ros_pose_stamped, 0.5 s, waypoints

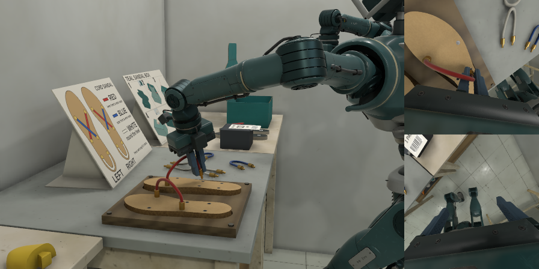R 315 -159 259, 0 0 -100, 0 -100 0, 110. L 330 498 66, 4 -33 -94, -24 -92 31, 11. Base. Camera -350 1223 375, 66 -72 -21, -74 -68 0
right_pose: {position: {x: 0.3146, y: -0.1588, z: 0.2594}, orientation: {x: 1.000, y: 0.000, z: 0.000, w: 0.000}}
right_gripper: {position: 0.1100}
left_pose: {position: {x: 0.3297, y: 0.4984, z: 0.0662}, orientation: {x: 0.979, y: -0.116, z: 0.042, w: 0.163}}
left_gripper: {position: 0.0109}
base: {forward: 0.0000, left: 0.0000, turn_left: 0.000}

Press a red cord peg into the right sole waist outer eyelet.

right_pose: {position: {x: 0.3146, y: -0.1590, z: 0.2597}, orientation: {x: 1.000, y: 0.000, z: 0.000, w: 0.000}}
left_pose: {position: {x: 0.3297, y: 0.4978, z: 0.0674}, orientation: {x: 0.979, y: -0.116, z: 0.043, w: 0.163}}
left_gripper: {position: 0.0000}
